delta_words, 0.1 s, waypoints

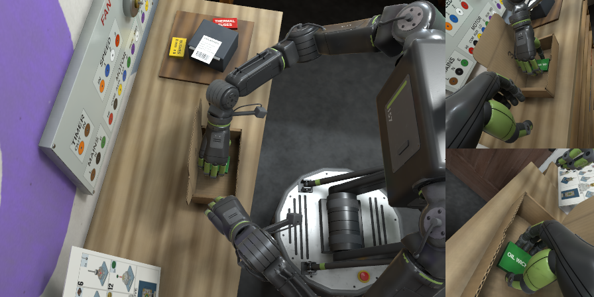R -2 1152 451, -4 100 1, -13 1 -99, 45, tips 16 16 125, 21 77 125, 4 77 125, -12 76 121, -28 73 109. L 28 1035 260, -3 100 5, 49 6 -87, 34, tips 15 -22 124, 21 -71 125, 4 -72 125, -12 -72 121, -27 -74 109. Base. Camera 1973, 1 92 39, 100 -1 0

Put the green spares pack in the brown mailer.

R down 1 tipleft 1 open 8t500495500i500504500m500505500r500505500l500505500 L right 0 tipaway 0 open 1t500500500i500499500m500500500r500500500l500500500 B500500500
